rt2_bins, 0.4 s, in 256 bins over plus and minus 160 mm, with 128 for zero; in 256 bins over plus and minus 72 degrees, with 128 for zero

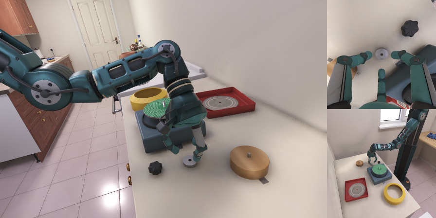R 368 -388 952, -1 0 -100, 58 81 0, 53, tips 0 -35 153, 30 17 152, -30 17 153. Base. Camera 38 -553 1263, 74 51 -45, 50 -86 -15

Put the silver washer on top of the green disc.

0 128 128 102 128 128 128 183 128 133 128 125 126 128 133 125 128 128 128 128
